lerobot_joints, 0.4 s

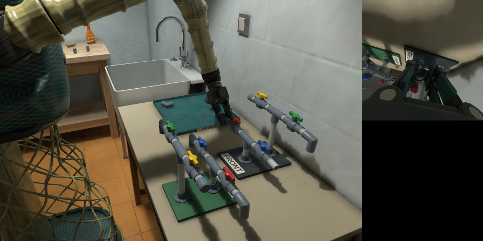R joints 110 -3 20 85 110 68 -26, 793 -174 111, 1 -70 -72, 100 2 -1, 21. Torso joints 752. Base. Camera 278 -1031 653, 30 82 -48, 94 -35 -2
{"j1.pos": 110.5, "j2.pos": -3.1, "j3.pos": 20.1, "j4.pos": 84.8, "j5.pos": 109.7, "j6.pos": 68.2, "j7.pos": -26.0, "grip.pos": 18, "t1.pos": 752.4, "forward.pos": 0.0, "left.pos": 0.0, "turn_left.pos": 0.0}

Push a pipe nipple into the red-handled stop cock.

{"j1.pos": 109.4, "j2.pos": -4.7, "j3.pos": 19.2, "j4.pos": 83.6, "j5.pos": 109.4, "j6.pos": 70.0, "j7.pos": -25.4, "grip.pos": 31, "t1.pos": 752.4, "forward.pos": 0.0, "left.pos": 0.0, "turn_left.pos": 0.0}
